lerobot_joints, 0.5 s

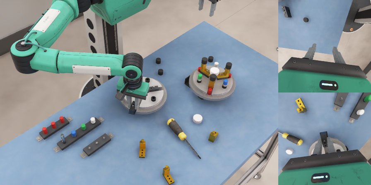R joints 91 62 -91 107 -90 90 -77, 556 -351 118, 0 0 -100, -86 -52 0, 18. L joints 111 61 -98 136 -76 90 -16, 394 238 198, 0 0 -100, -100 0 0, 56. Torso joints 617. Base. Camera 1193 -872 1116, -50 43 -75, 66 75 0
{"right_j1.pos": 90.8, "right_j2.pos": 62.3, "right_j3.pos": -90.9, "right_j4.pos": 106.8, "right_j5.pos": -90.0, "right_j6.pos": 89.8, "right_j7.pos": -76.6, "right_grip.pos": 16, "left_j1.pos": 111.4, "left_j2.pos": 60.6, "left_j3.pos": -98.2, "left_j4.pos": 135.5, "left_j5.pos": -75.6, "left_j6.pos": 89.9, "left_j7.pos": -15.6, "left_grip.pos": 51, "t1.pos": 617.3, "forward.pos": 0.0, "left.pos": 0.0, "turn_left.pos": 0.0}

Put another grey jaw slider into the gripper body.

{"right_j1.pos": 90.1, "right_j2.pos": 62.0, "right_j3.pos": -91.1, "right_j4.pos": 106.7, "right_j5.pos": -90.6, "right_j6.pos": 89.0, "right_j7.pos": -76.4, "right_grip.pos": 0, "left_j1.pos": 111.4, "left_j2.pos": 60.6, "left_j3.pos": -98.2, "left_j4.pos": 135.5, "left_j5.pos": -75.6, "left_j6.pos": 89.8, "left_j7.pos": -15.6, "left_grip.pos": 51, "t1.pos": 617.4, "forward.pos": 0.0, "left.pos": 0.0, "turn_left.pos": 0.0}
